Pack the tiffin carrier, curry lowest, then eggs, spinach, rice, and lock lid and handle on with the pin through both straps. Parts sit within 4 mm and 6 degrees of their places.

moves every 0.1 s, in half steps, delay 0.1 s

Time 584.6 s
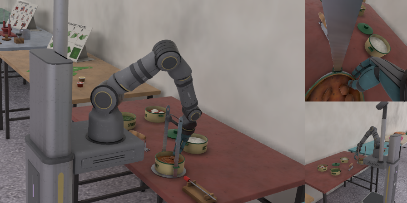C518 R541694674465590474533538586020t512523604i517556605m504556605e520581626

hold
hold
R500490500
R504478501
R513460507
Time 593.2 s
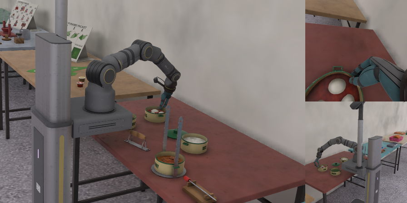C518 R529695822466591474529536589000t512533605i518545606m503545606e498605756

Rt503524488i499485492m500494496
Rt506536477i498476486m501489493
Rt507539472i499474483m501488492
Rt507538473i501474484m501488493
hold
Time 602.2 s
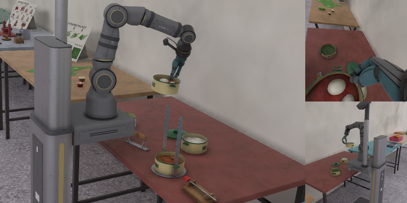C518 R535626718466591476531535588000t513535604i518543605m503544604e471559686

B474436499
B474436499
B475438498
B477442498
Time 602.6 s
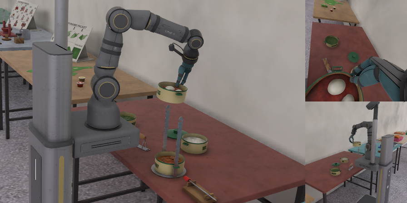C518 R540626689466591475531536588000t513535604i518543605m503544604e476559658

B479448499
B482456500
B486465500
B491475499
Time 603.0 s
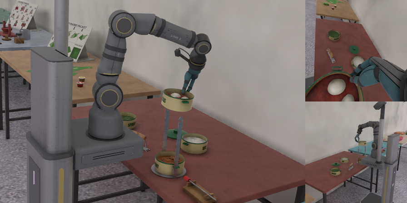C518 R544626668466591476531536588000t513535604i518543605m503544604e480559638

B495486499
hold
hold
R500498503
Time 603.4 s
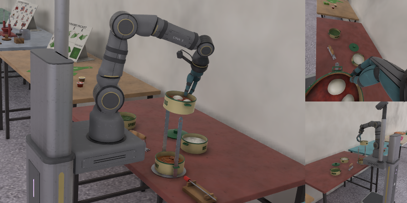C518 R545626665466591475531536588000t513535604i518543605m503544604e481559635

hold
R501498499499500501500
hold
hold
hold
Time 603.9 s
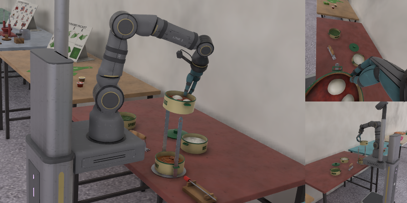C518 R545626665465591475531536588000t513535604i518543605m503544604e481559635

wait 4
R499498507499500499500
R496500516499502496500
R488504531497502491500
R483508539496504487500
R483520539496502487500
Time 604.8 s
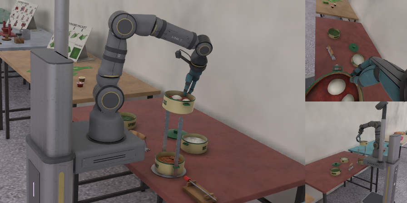C518 R544626668468591475533535588000t513535604i518543605m503544604e479558635

R487532532497502489500
R491548520
R497556508
R500552503
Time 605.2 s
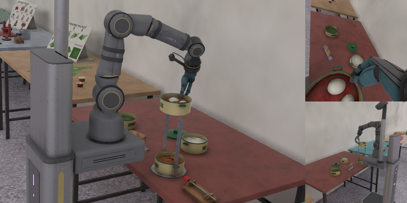C518 R541632673473593475536534587000t513535604i518543605m503544604e477558635

R500538500
R500522500
hold
hold
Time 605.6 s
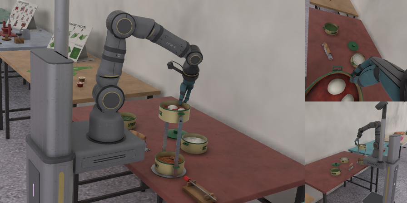C518 R541639673474593475536534587000t513535604i518543605m503544604e479558635

R503498500
hold
hold
hold
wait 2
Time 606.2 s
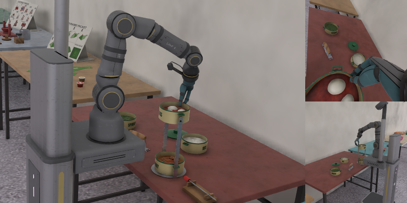C518 R541639673474593475536534587000t513535604i518543605m503544604e479558635

hold
hold
R501496499
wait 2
R500500500
R500504500
R500512500497498503500
R500522500
R501540501
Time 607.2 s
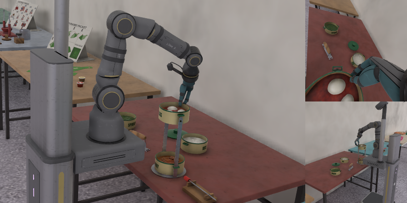C518 R541640673473593474536534587000t513535604i518543605m503544604e480559636

R501558501
R500582500
R501600499
R501612499
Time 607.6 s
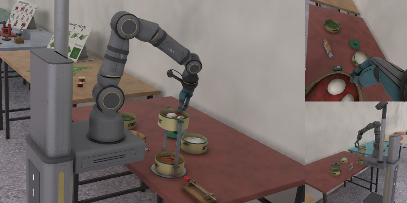C518 R541650674473593474535535587000t513535604i518543605m503544604e486560637

R501616499
R499614499
R499608499
R499588499
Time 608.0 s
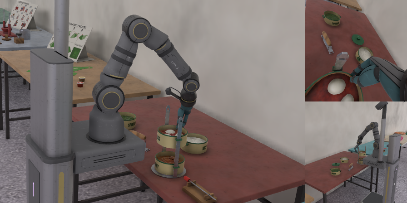C518 R541669673473593474535535587000t513535604i518543605m503544604e497564641

R501566499
R501542499
R500524500
R500510500
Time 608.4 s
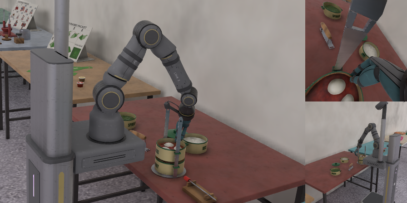C518 R541681673473593474535535587000t513535604i518543605m503544604e504567642

hold
hold
hold
R500500500500500500500t503517493i499489495m500496498
Rt500499500i500499500m500499500
